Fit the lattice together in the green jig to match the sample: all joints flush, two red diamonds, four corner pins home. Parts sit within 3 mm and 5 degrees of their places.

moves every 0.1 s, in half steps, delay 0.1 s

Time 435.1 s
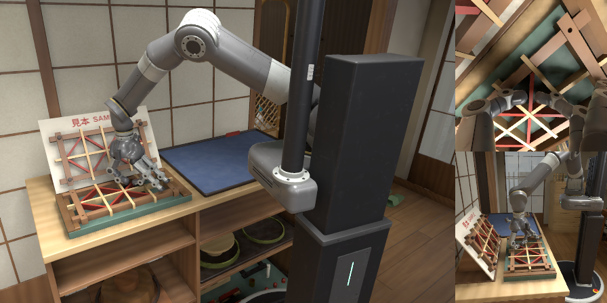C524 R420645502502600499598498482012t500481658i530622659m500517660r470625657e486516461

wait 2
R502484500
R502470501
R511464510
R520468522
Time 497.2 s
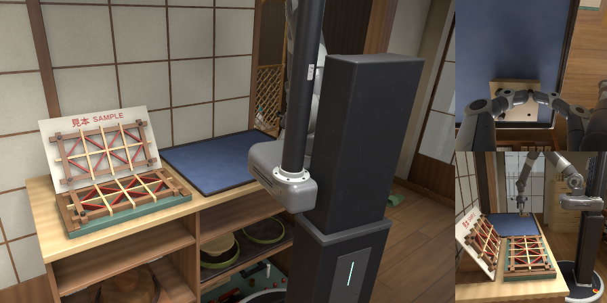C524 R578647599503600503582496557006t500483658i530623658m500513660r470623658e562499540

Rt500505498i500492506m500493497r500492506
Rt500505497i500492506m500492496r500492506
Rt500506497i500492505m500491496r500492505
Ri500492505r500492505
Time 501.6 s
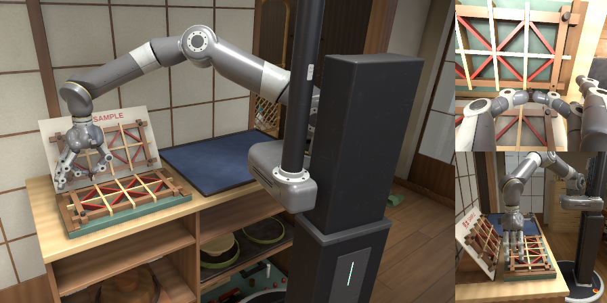C524 R388630490499600498418498443006t500484658i530595676m500513661r470595676e482529495

R448512471
R470516485
R488520495
hold
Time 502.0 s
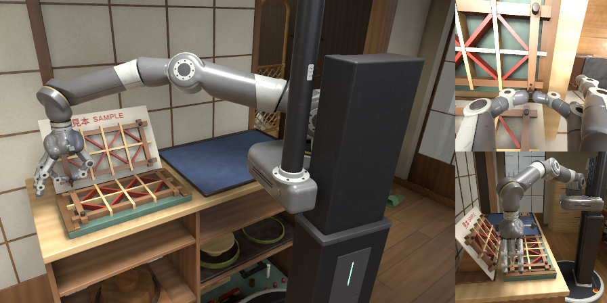C524 R377633483498600499418498442006t500484658i530595676m500513661r470595676e475545485

hold
hold
hold
Ri500506497r500506497
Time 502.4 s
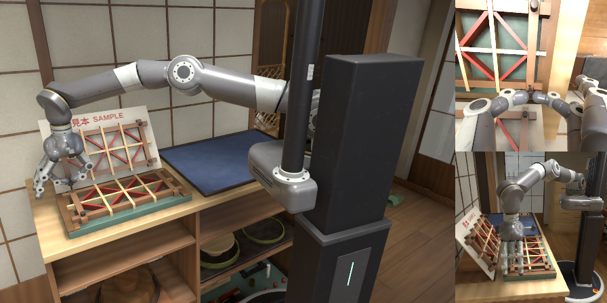C524 R376634483498600499418497442006t500484658i530595676m500513661r470595676e475545485

hold
R500500500i500506497r500506497
Ri500506497r500506497
Ri500506497r500506497
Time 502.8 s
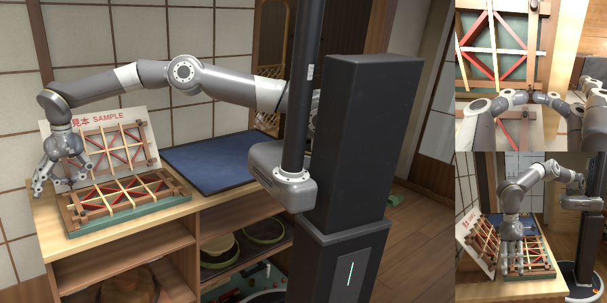C524 R376634483498600499418497443006t500484658i530601673m500513661r470601673e475545485

Ri500506497r500506497
Ri500505497r500505497
Ri500505497r500505497
hold
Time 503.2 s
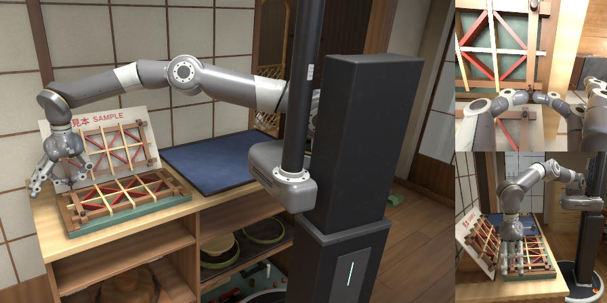C524 R376634483498600499418497443006t500484658i530608670m500513661r470608670e475545485

hold
R500502502
R500506502498502500500
R500510502
R500510502
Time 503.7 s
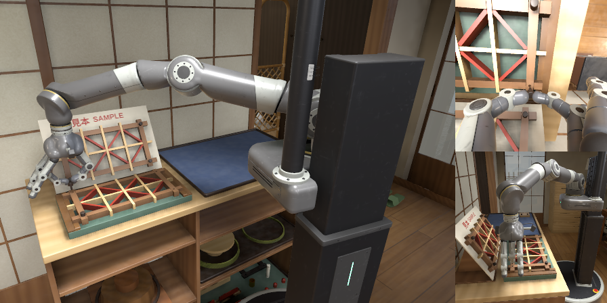C524 R376635483497600498418497443006t500484658i530610668m500513661r470610668e475546486

R500508500
R500508500
R500508500
R500506500
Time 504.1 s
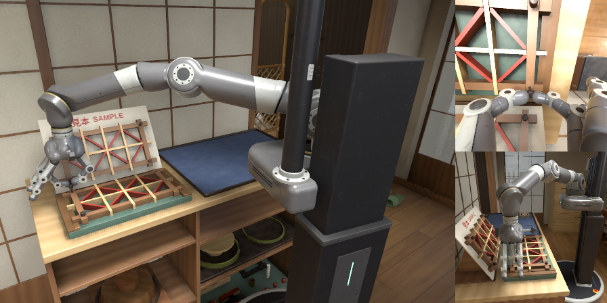C524 R376637483497600498418497443006t500484658i530610668m500513661r470610668e475547486

R502506500
R502510500
R500510502
R500510500
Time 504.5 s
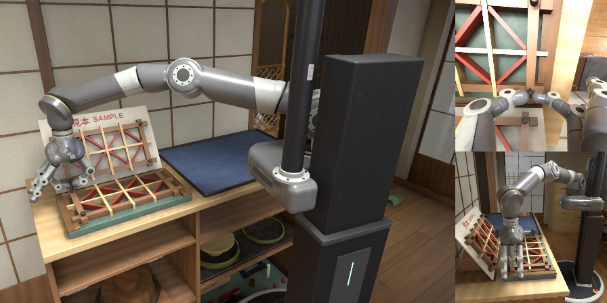C524 R376639483497600498418497443006t500484658i530610668m500513661r470610668e475548486

R500510500
R500510500
R500508500
R500506500
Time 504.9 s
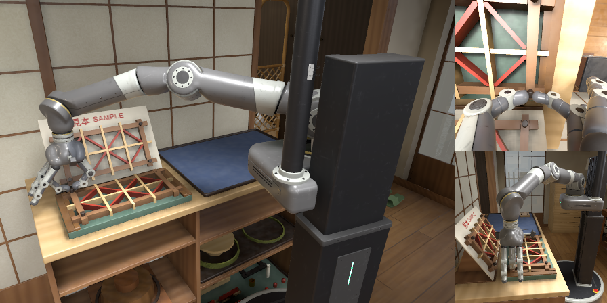C524 R376642483497600498418497443006t500484658i530610668m500513661r470610668e474549486

hold
hold
Rt500503499i500503498m500495498r500503498
R502500500t500501500i500499500m500499500r500499500
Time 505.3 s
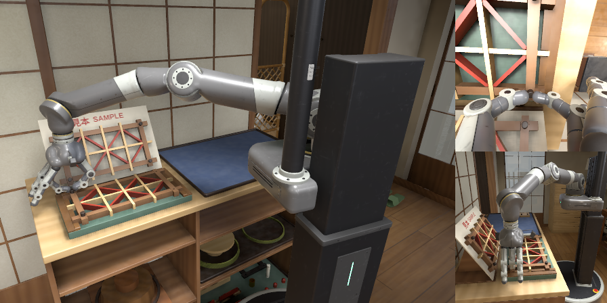C524 R376642483497600498418497443006t500484658i530610668m500513661r470611668e474550486

Rt500498500i500499500m500502500r500499500
Rt500497500m500503500
Rt500495500m500505500
Ri500505497m500505500r500505497
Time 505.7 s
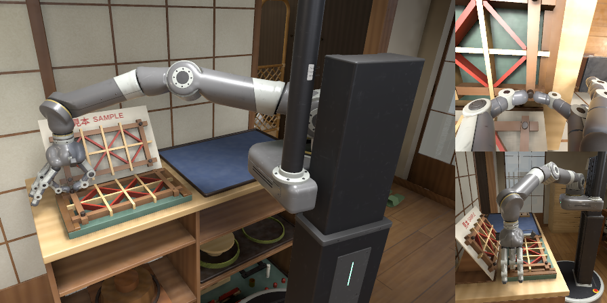C524 R376642483497600498418497443009t500482659i530610668m500515661r470610668e474549486

Ri500509494r500508494
Rt500499499i500510493m500502499r500510493
R500496500i500509493r500509493
R500486500i500506495r500507495
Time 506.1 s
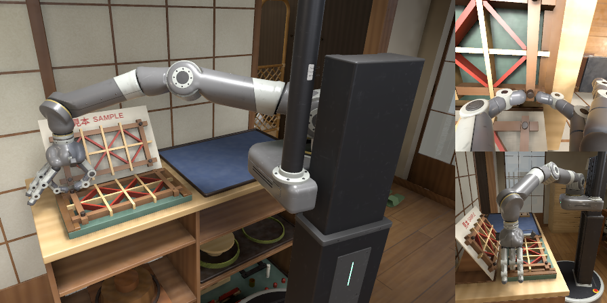C524 R376642483497600498418497443016t500479658i530619662m500519660r470619661e474549486

R502476501i500504496
R514476507
R528484516r500501499
R549492525i500501499e528434549
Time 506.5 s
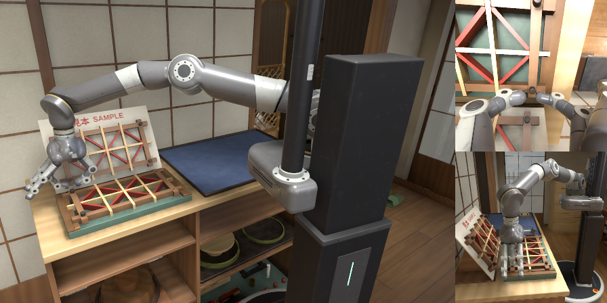C524 R378638484497600498418497443017t500479658i530624657m500519660r470623659e475545487

R567496531
R584498540
R595498545
R602498550
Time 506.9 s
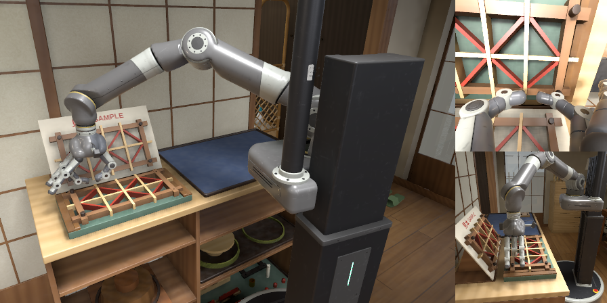C524 R394637492497600498418496443017t500479658i530624657m500519660r470623659e484528498

R607498553
R612500554
R612500554
R612500554
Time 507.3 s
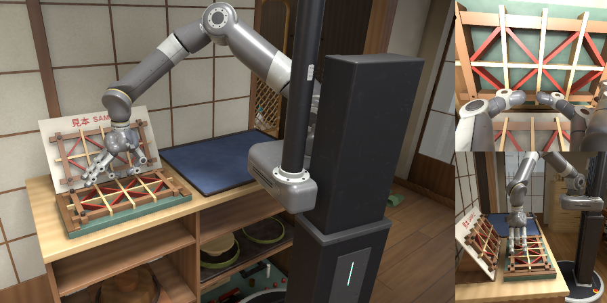C524 R415637502496600498418496443017t500479658i530624657m500519660r470623659e498511509

R610500554
R610500556
R612500555
R612500554
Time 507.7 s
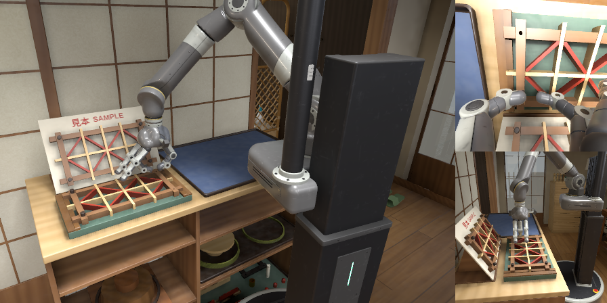C524 R443637515496600498418496443017t500479658i530624657m500519660r470623659e514500515

R610500554
R608500554
R610500554
R610500554
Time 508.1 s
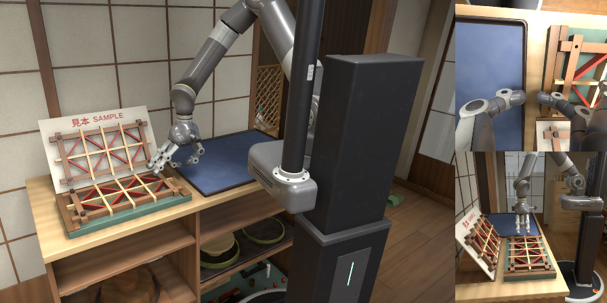C524 R467637527497600498418496443017t500479658i530624657m500519660r470623659e529492519

R610500554
R610500554
R612498554
R612500554
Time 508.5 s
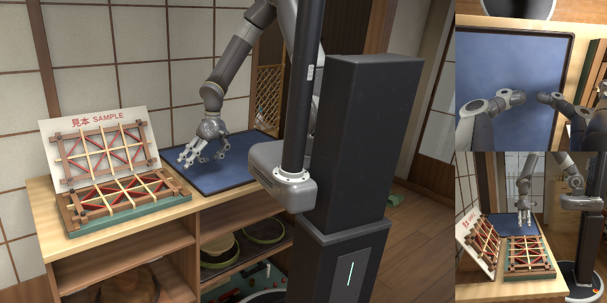C524 R492637539497600498418496443017t500479658i530624657m500519660r470623659e545487521

R610500556
R610500556
R610500554e570496508
R609500552
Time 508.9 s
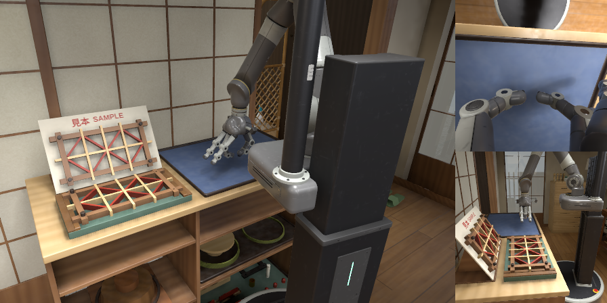C524 R517637551497600498418496443017t500479658i530624657m500519660r470623659e560485522

R610500554
R610500556
R610500554
R610500554
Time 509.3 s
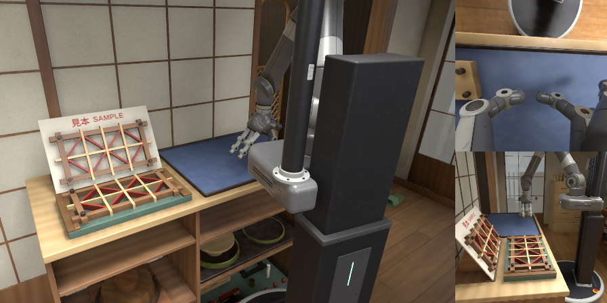C524 R541637563497600498418496443017t500479658i530624657m500519660r470623659e576485523

R610500554
R602500550
R591502546502500500500
R570506535
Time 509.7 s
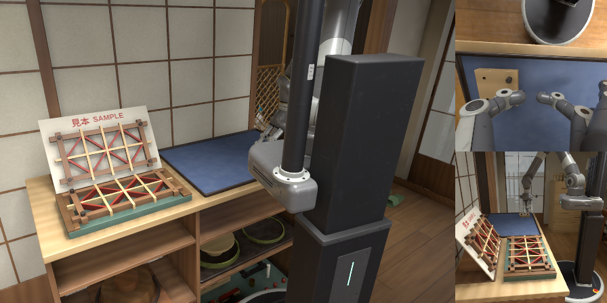C524 R565637574497600498418496443017t500479658i530624657m500519660r470623659e590487523

R546514522
R523514511
R507508504
hold
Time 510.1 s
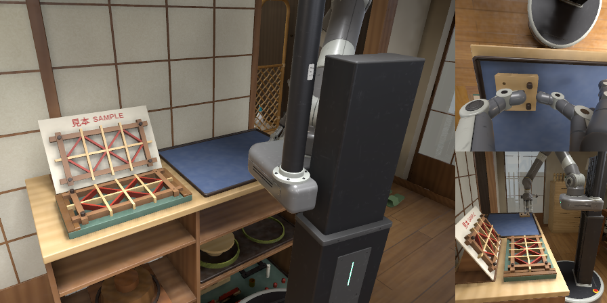C524 R574640578496600498418496443017t500479658i530624657m500519660r470623659e596491525

hold
hold
hold
R500512500
R500524500
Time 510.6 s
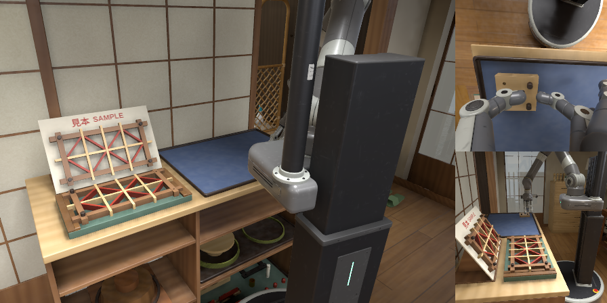C524 R574640578497600498418496443017t500479658i530624657m500519660r470623659e596491525

R500530500
R500528500
R500520500
R500512500
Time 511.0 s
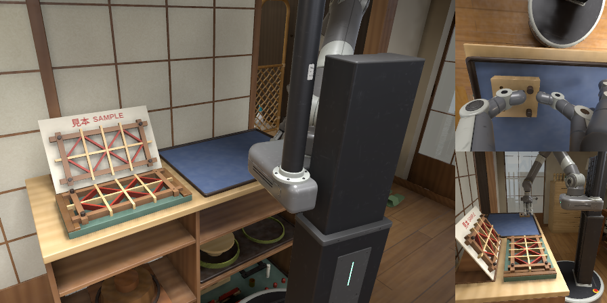C524 R574646578497600498418496443017t500479658i530624657m500519660r470623659e596494529

hold
hold
hold
Rt500505500m500495500
hold
